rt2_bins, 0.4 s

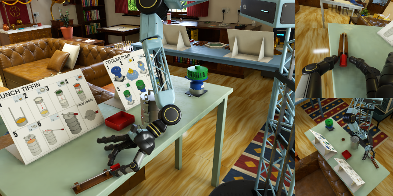R 676 259 25, 73 48 -49, 61 -78 13, 32, tips 0 -29 176, 30 126 156, 0 26 178, -30 125 157. Base. Camera 503 989 627, 6 -91 -41, -100 -5 -4

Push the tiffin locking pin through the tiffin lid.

0 128 128 123 128 128 128 202 128 128 128 128 128 128 128 129 128 128 128 127 128 128 128
